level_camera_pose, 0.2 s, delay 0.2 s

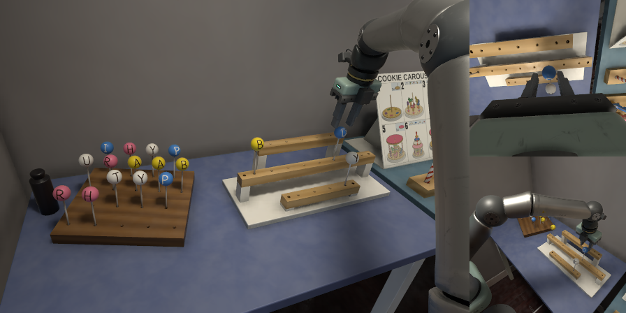R 312 329 740, -5 99 12, 94 0 35, 39. Base. Camera 543, 3 52 85, 100 -6 0
R578582435495599512594500535039 B500500500

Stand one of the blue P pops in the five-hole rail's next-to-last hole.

R564571428495599513595500532038
